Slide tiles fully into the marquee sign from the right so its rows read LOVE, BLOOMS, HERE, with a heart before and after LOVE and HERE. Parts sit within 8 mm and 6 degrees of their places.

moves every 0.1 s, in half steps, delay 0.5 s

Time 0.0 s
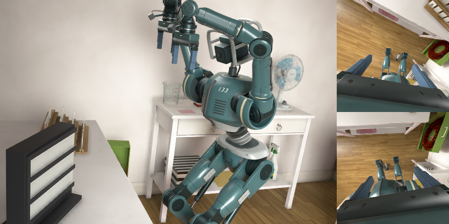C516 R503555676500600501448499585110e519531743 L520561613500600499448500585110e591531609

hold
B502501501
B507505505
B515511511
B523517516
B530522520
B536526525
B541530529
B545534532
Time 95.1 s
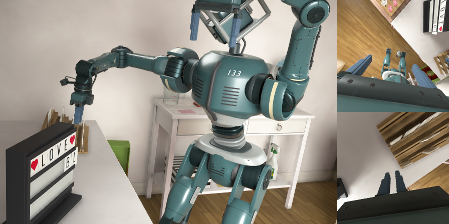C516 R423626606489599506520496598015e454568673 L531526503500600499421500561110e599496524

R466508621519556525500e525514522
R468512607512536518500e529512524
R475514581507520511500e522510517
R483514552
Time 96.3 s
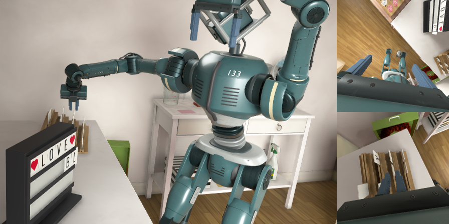C516 R405631665491587549598500519015e468576686 L531526503500600499421500561110e599495524

R498532500
R498542500
R500544500
R500540500
R500530500
R500518500
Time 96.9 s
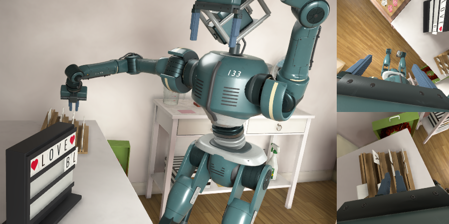C516 R405633665491587549598500519015e468575686 L531526503500600499421500561110e599495524

hold
hold
hold
R500500500500500500485
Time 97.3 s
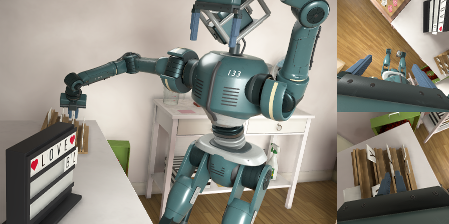C516 R405642665491587549598499519015e466574685 L531526503500600499421500561110e599495524

hold
hold
hold
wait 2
R500492500
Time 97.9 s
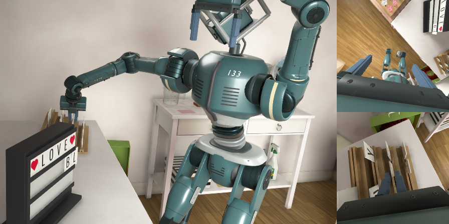C516 R405644665491587549598500519015e466574685 L531526503500600499421500561110e599495524

R500476500
R500454498
R503430494500498500500
R514422472497490496500e509504507
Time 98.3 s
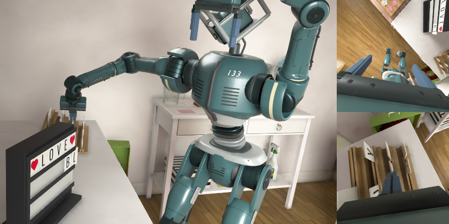C516 R405644665491587549598500519002e465574685 L531526503500600499421500561110e599495524

R533430436491478489500e504508503
R548454401484456482500e498508498
R556480384477434475500
R559498377471418472500
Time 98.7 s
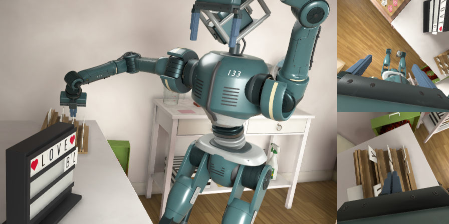C516 R405637665491587548598500520002e467574685 L531526503500600499421500561110e599495524

R559504377469412476500
R557504378470408484500e497508496
R557504378469406490500
R557502378470404496500
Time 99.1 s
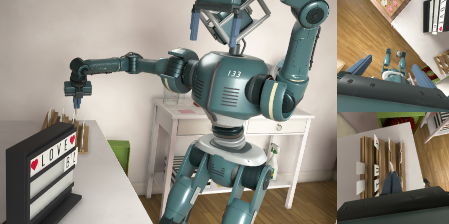C516 R413625650488592539590493542002e468575686 L531526503500600499421500561110e599496524

R557502376469404504500
R553502376470406510500e482494485
R549500373471406518500e475494478
R543498373470408526500
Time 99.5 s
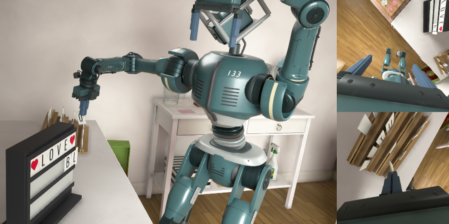C516 R425625624487599511545496589002e467575686 L531526503500600499421500561110e599496524

R537498372471410532500
R530498369473414539500
R522498366472416545500
R514498367474428543500
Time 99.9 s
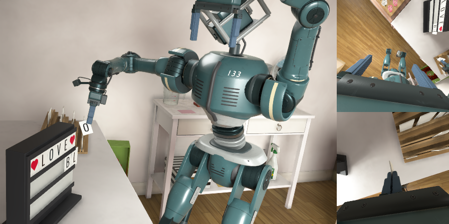C516 R437625599486597481478516596002e464574683 L531526503500600499421500561110e599496524

R506498366479442540500e443460398
R498500377486462528500
R491498398492480517500
R490500424495492507500
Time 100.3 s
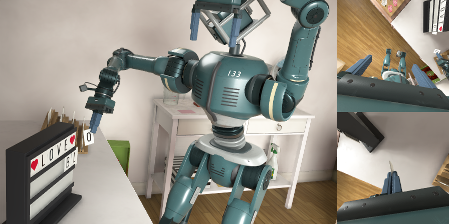C516 R444624572484587452421518559002e456570675 L531526503500600499421500561110e599496524

R491500448
R492500469
R496500481
R497500490
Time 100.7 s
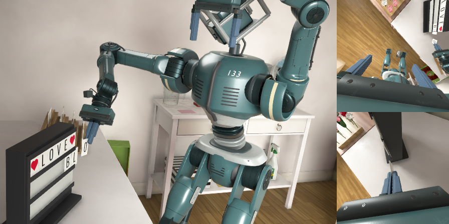C516 R445624546485576436403501525002e444562655 L531526503500600499421500561110e599496524

hold
hold
hold
hold
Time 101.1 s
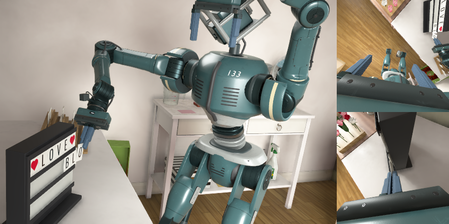C516 R443624536485574435403500523002e440559643 L531526503500600499421500561110e599496524

hold
R499500492
R496498485
R494498487
R495500495
R496504497
R496508497
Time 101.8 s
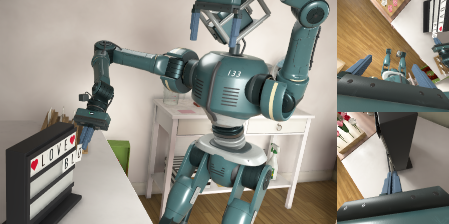C516 R443624535485574435403500523002e440559641 L531526503500600499421500561110e599496524

R497508494506500499500
R497504492512500498500
R496496487521502497500
R496492483525502495500
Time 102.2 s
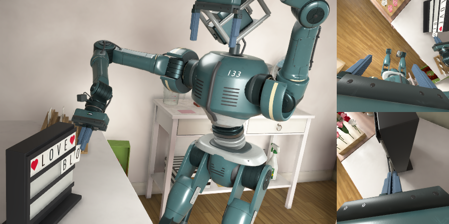C516 R442624533485574435403500523002e440559639 L531526503500600499421500561110e599496524

R495494479521500495500e501472448
R497496479515500496500e502478456
R498496484508500499500e502488468
R498498486e502492482
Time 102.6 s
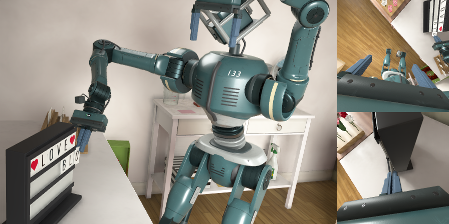C516 R442625531486578439403500522002e439558636 L531526503500600499421500561110e599496524

Re501498492
hold
hold
R502500500
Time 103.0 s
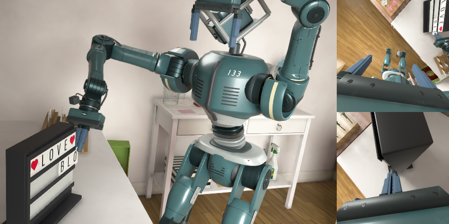C516 R441624527488586451403500523002e439552626 L531526503500600499421500561110e599495524

R502500500500500498513
hold
R500500500500500500500
hold
R500500502
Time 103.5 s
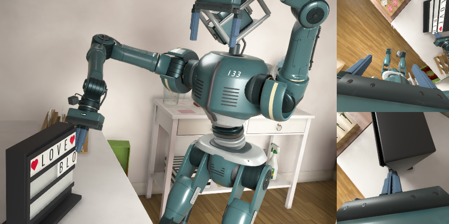C516 R441623526488586451403499523002e440551624 L531526503500600499421500561110e599496524

R505496521
R508494543
R504492575500504498500
R495494600503512494500
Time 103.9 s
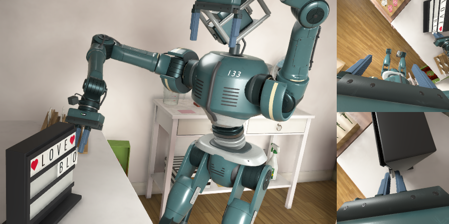C516 R441623526489587451403500523015e440552624 L531526503500600499421500561110e599496524

R482500621508528485500
R468506633513546478500
R461510640520566470500
R459512642522582469500
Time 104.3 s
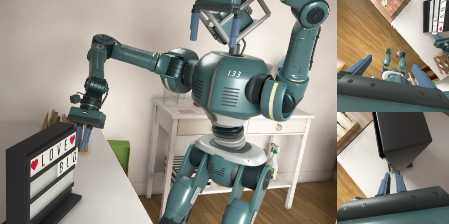C516 R442623530488587451403500523015e440552628 L531526503500600499421500561110e599496524

R461510642524590471500
R460510644526594475500
R459508644525596481500
R459508644526596487500
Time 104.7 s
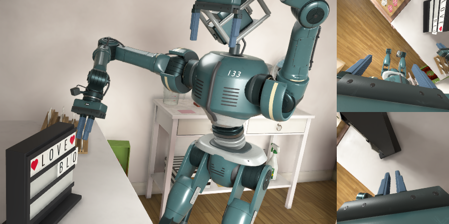C516 R438622554488590458409507541015e443557651 L531526503500600499421500561110e599496524

R459508642525596495500
R459506644526598501500
R460506646527598506500e536526535
R461506642527594512500e532526529
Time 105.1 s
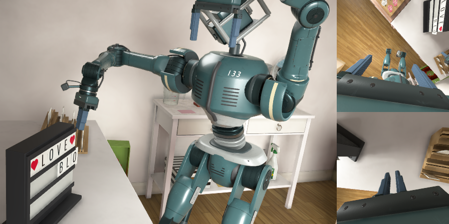C516 R430624584488597481453511587015e451566668 L531526503500600499421500561110e599496524

R459506642526594520500e531516526
R461504644527592526500e527502524
R461502642527586528500
R461504638522574529500
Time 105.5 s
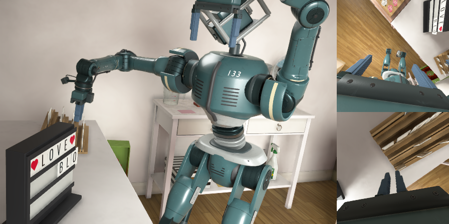C516 R421626614488599506521496598015e459572679 L531526503500600499421500561110e599496524

R462508630517556524500
R464510618514536518500e522508515
R472512589509518511500e517510510
R482516558503508504500
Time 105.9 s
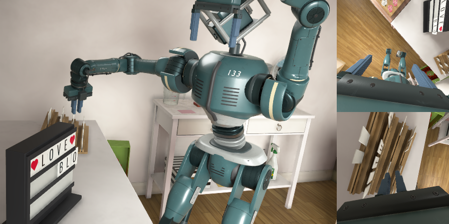C516 R413627644489594531578488561015e466576685 L531526503500600499421500561110e599495524

R490512531
R494508513
R497506504
hold
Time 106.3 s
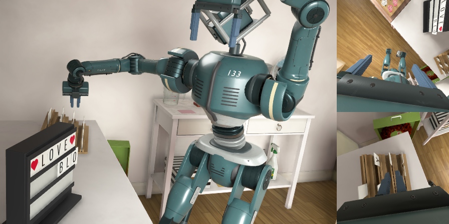C516 R405629670491588547597498523015e471576689 L531526503500600499421500561110e599496524

hold
hold
hold
R500516500
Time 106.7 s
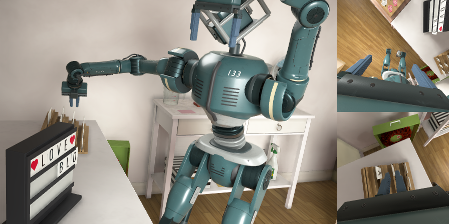C516 R403631679491587548598499519015e473577690 L531526503500600499421500561110e599496524

R500532500
R500542500
R500544500e498504498
R500540500e495506495
R498532500
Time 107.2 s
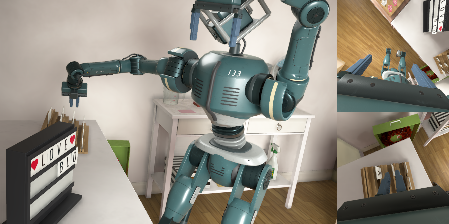C516 R403632679491587549598500519015e473577690 L531526503500600499421500561110e599496524

R498518500
R500506500
hold
hold
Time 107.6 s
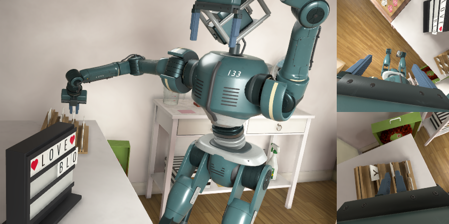C516 R403641679491587549598499519015e472577689 L531526503500600499421500561110e599496524

R500500500500500502485
hold
R500500500500500500500
hold
R500492500
R500478500
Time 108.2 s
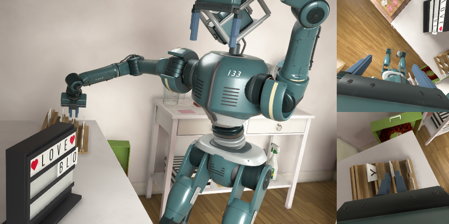C516 R402644679491587549598500519015e471577688 L531526503500600499421500561110e599496524

R502458498
R503436496e511502508
R511424477499494496500e507502505
R526428445493484491500e504500503
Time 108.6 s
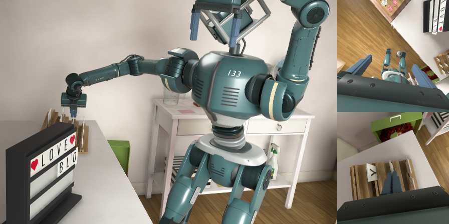C516 R402644679490587549598500519002e471577688 L531526503500600499421500561110e599496524

R540448411488468486500e500484502
R551476388483450480500e500486502
R557496374477432475500e498494500
R558504371471420474500e500504500
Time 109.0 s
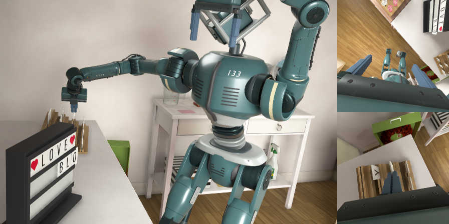C516 R403636678490587548598500520002e472577689 L531526503500600499421500561110e599496524

R557504373471414478500e500506500
R555504372470412486500e498508498
R558504371471410492500e495508495
R556502370472410498500
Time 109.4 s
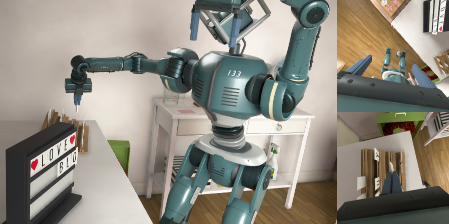C516 R410624662489591539591494541002e473575690 L531526503500600499421500561110e599495524

R556502370471408504500
R554502370470408510500e478494483
R550500367472410516500e469494476
R544498365473412523500e460488470
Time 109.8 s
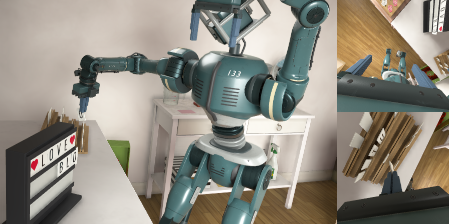C516 R423625635487598513550495587002e473576690 L531526503500600499421500561110e599495524

R536498364472414531500e453480459
R531500363473416537500
R525498362472422541500
R517498361474428543500
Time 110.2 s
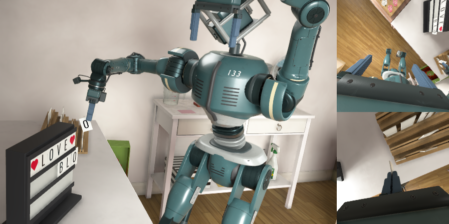C516 R434625608486598484486514598002e469575687 L531526503500600499421500561110e599495524

R508498366479442540500
R503498371484458530500e440464391
R499500389489474521500e452464395
R494500410494486511500
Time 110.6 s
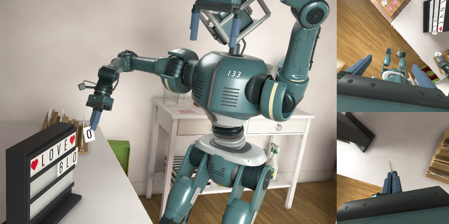C516 R443625580485589457428520567002e459571679 L531526503500600499421500561110e599496524

R491500434
R490500454
R492500471
R494500483
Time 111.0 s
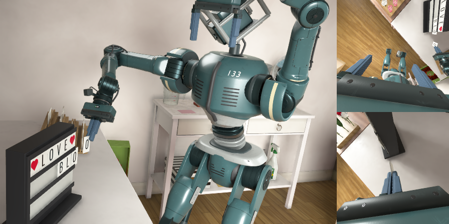C516 R445624553485577438404504528002e446564660 L531526503500600499421500561110e599496524

R497500490
R499500496
hold
hold
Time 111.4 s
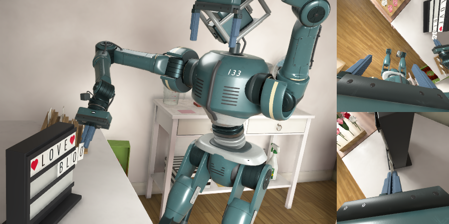C516 R444624538485575435403500522002e441560644 L531526503500600499421500561110e600495524

hold
hold
R501498496
R499498492
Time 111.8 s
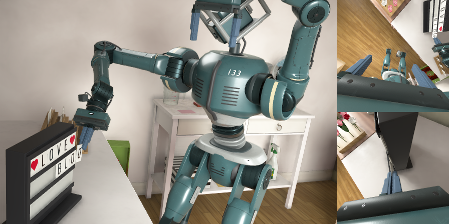C516 R443624535485575435403500522002e440560641 L531526503500600499421500561110e600495524

R497498490
R497498492
R497500494498500502500
R494502497
R496506497
R496508497502500500500
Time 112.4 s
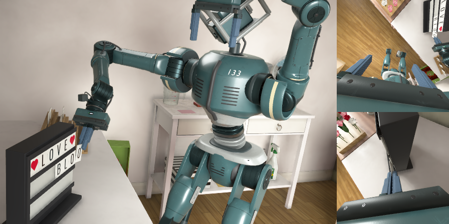C516 R443624534485575435403500522002e440559641 L531526503500600499421500561110e600495524

R497506496506502499500
R497502492512502498500
R496498487521500497500
R496494483525500495500
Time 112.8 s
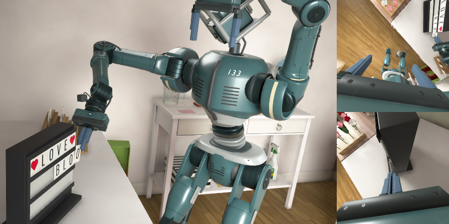C516 R442624533485574434402500522002e440560640 L531526503500600499421500561110e600495524

R495494479521500495500
R497494477515500496500e502480454
R498496482508500497500e502486468
R500498488e503492480
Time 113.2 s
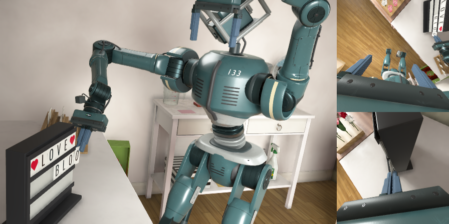C516 R442625531486578439403500523002e439559637 L531526503500600499421500561110e600495524

R499500494
R500500498
hold
hold
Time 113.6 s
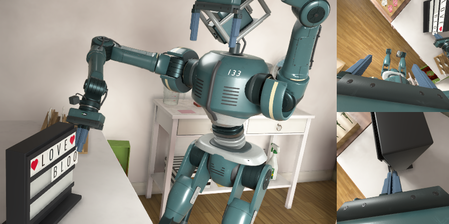C516 R441624527489586451403500522002e439554627 L531526503500600499421500561110e600495524

R500500500500500500513
hold
hold
hold
R502500502
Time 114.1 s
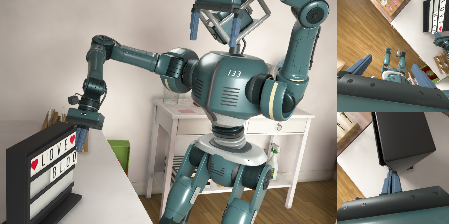C516 R441623526489587451403500523002e440553624 L531526503500600499421500561110e599496524

R505496521
R508492543500502500500
R502492575503508496500
R493496600506520489500
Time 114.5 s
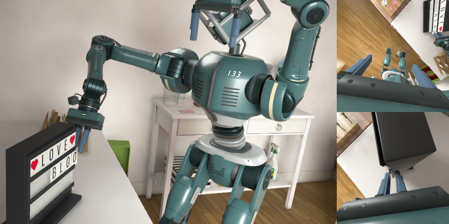C516 R441623526489587451403500523015e440553624 L531526503500600499421500561110e599496524

R478504616513546478500
R468510619520570468500
R465510612523586467500
R468510607524590471500
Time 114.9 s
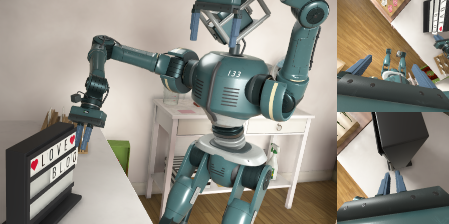C516 R442622532488587452403500524015e440553629 L531526503500600499421500561110e599496524

R468510605526594475500
R466508604525596481500
R466508602524598489500
R466506604525598495500
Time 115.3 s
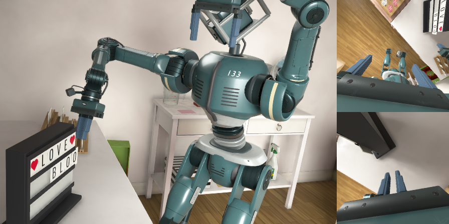C516 R437623556488593465420511559015e442557647 L531526503500600499421500561110e599496524

R466506604526598499500
R466506604526596505500
R466506602526594514500
R468506605526594520500
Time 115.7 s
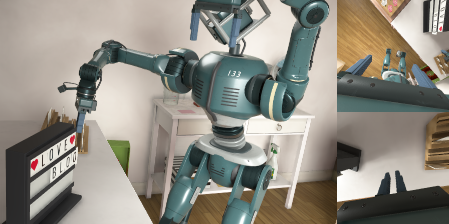C516 R430625578489599490477507597015e445560657 L531526503500600499421500561110e599496524

R468504605527594526500
R466506604526588530500
R466508606522572529500
R466512606517554526500
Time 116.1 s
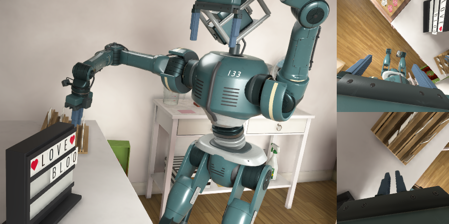C516 R423626600489598516546490588015e448563663 L531526503500600499421500561110e599496524

R473514583510532517500
R482516556505514507500
R490514527
R494510511
